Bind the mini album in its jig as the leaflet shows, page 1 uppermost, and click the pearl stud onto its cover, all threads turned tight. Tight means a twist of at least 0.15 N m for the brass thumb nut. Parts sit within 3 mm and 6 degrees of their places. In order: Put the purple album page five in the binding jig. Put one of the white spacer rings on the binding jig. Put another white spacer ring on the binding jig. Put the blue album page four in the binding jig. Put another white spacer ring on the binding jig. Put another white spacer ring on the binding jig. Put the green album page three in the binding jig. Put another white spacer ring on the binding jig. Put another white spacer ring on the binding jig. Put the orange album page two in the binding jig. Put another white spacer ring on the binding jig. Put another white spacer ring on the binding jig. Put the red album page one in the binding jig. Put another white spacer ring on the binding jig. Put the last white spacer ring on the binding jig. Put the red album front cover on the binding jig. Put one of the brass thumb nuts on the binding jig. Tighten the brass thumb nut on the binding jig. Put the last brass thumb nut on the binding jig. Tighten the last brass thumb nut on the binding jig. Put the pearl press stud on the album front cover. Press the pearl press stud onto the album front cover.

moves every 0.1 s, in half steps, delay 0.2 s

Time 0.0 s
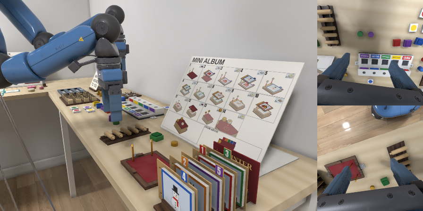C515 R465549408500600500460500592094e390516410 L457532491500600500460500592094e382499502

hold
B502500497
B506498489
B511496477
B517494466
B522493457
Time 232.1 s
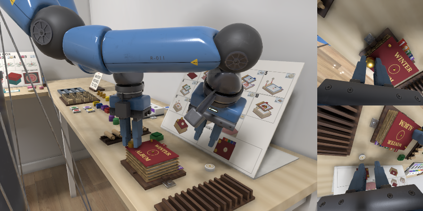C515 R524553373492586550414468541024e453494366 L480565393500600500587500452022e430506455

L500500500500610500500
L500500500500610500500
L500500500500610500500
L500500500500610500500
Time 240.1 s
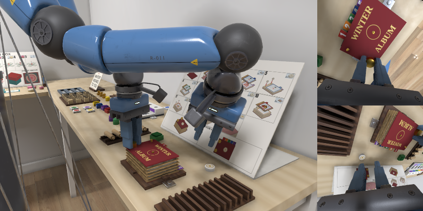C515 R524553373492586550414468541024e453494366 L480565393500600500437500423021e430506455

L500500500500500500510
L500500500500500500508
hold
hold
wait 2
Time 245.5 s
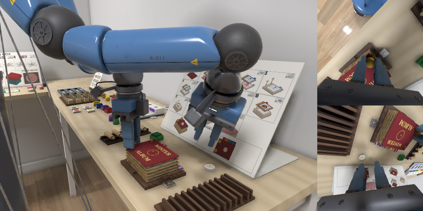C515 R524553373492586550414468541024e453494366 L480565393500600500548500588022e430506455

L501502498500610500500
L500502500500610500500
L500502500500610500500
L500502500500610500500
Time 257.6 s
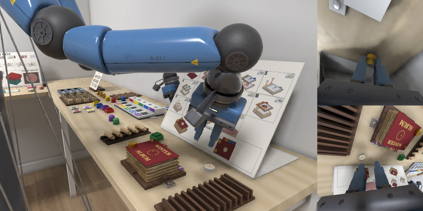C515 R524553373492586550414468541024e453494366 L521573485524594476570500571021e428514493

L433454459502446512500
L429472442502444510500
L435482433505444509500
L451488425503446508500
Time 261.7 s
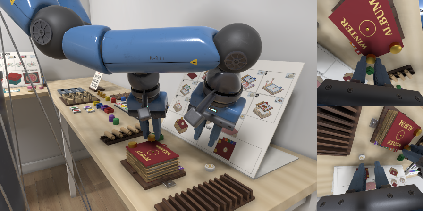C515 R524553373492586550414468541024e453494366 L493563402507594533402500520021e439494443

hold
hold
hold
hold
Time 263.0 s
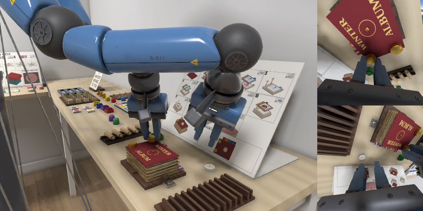C515 R524553373492586550414468541024e453494366 L494564402507594534402500520021e439495443

L500502500500500500508
hold
hold
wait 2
L498498499496500500500
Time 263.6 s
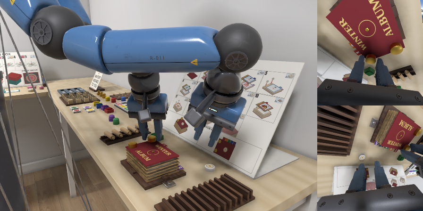C515 R524553373492586550414468541024e453494366 L494564402507594534402500520029e439495443

L498500499486500503500
L499502497474500504500
L499502493464500509500
L497502492462500508500
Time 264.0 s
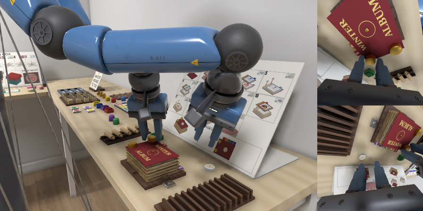C515 R524553373492586550414468541024e453494366 L493564402506596529402500520029e439497445

L498500495469500506500
L498500495481476503500
L499500497491432501500
L498502499498404499500
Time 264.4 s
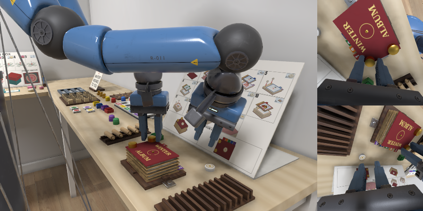C515 R524553373492586550414468541024e453494366 L493564401501600503402500520029e436503455

L500500500500396500500
L500498500500418500483
L500498500500462500500
hold
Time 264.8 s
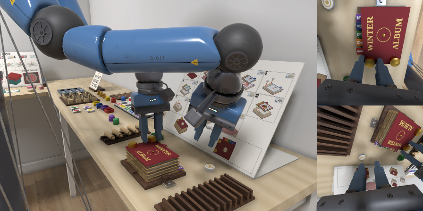C515 R524553373492586550414468541024e453494366 L493565400500600500409500458029e435504456

L500500500500500500500
hold
hold
L500500500500524500500
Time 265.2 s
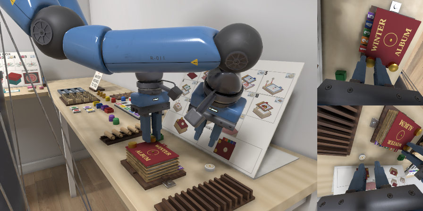C515 R524553373492586550414468541024e453494366 L493564400500600500418500443022e436504456

L500502500500570500500
L500502500500600500500
L500502500500608500500
L500502500500610500500
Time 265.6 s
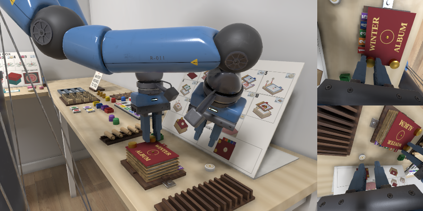C515 R524553373492586550414468541024e453494366 L493564400500600500406500465021e436504456

L498502499500610500500
L498502499500610500500
L498502499500610500500
L498502499500610500500
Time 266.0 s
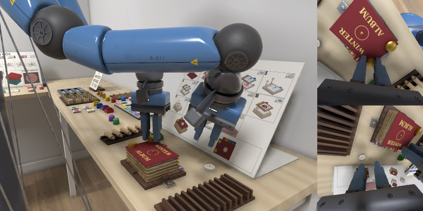C515 R524553373492586550414468541024e453494366 L493564400500600500411500546021e436504456

L498502499500610500500
L497502501500610500500
L497502501500612500500
L497502501500610500500
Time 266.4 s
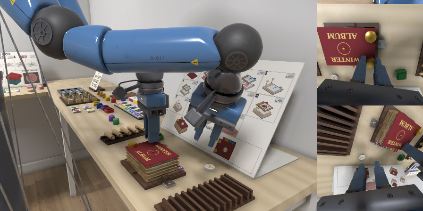C515 R524553373492586550414468541024e453494366 L493565400500600500475500597021e436504456

L497502501500610500500
L497502501500610500500
L499502502500610500500
L499502502500610500500
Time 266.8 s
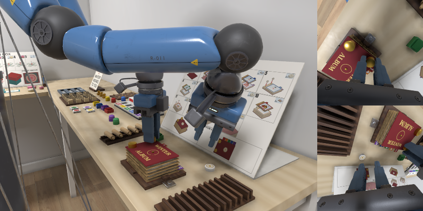C515 R524553373492586550414468541024e453494366 L493565400500600500556500583021e436504456

L499502502500610500500
L499502502500610500500
L499502502500610500500
L499502502500610500500
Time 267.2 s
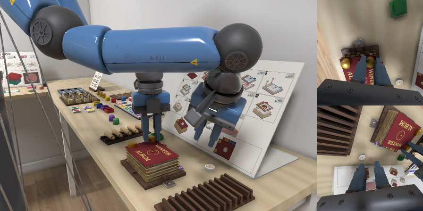C515 R524553373492586550414468541024e453494366 L493565400500600500599500513021e436504456

L499502502500610500500
L499502502500610500500
L499502502501610498500
L499502502501610498500
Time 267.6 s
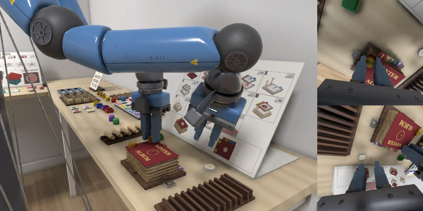C515 R524553373492586550414468541024e453494366 L493565400500600500576500435021e436504456

L499502502500610500500
L500502500500610500500
L500502500500610500500
L500502500500584500500
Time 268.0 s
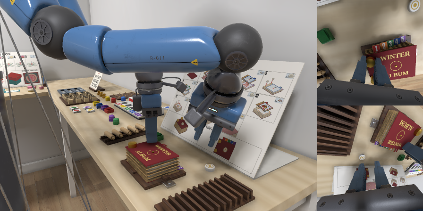C515 R524553373492586550414468541024e453494366 L493565400500600500502500400021e436504456

L500502500500540500500
hold
hold
L500502500500498500510
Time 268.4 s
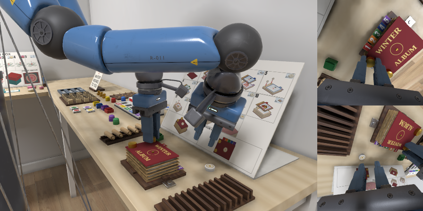C515 R524553373492586550414468541024e453494366 L493565400500600500445500416021e436504456

L500502500500498500508
hold
hold
hold
hold
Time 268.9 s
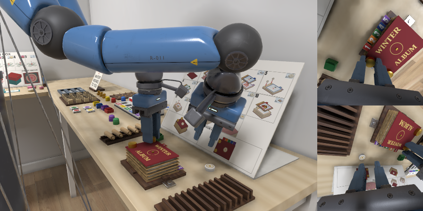C515 R524553373492586550414468541024e453494366 L493565400500600500445500416029e436504456

L500498500500492500500
L500498500500454500500
L500500500500412500500
L500500500500394500500
